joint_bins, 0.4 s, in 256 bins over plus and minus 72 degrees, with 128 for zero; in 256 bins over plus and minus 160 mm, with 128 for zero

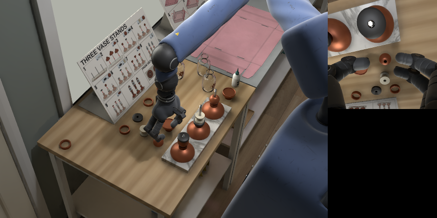R joints 98 25 -113 120 -70 -3 92, 603 -51 107, -1 -1 -100, -1 100 -1, 47, tips 0 -35 159, 15 34 160, -15 34 160. Torso joints 771. Base. Camera -178 660 1399, 50 -45 -74, -66 -75 1

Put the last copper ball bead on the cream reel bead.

122 125 127 117 130 125 137 78 128 128 128 128 129 128 128 128 128 129 128 128 128
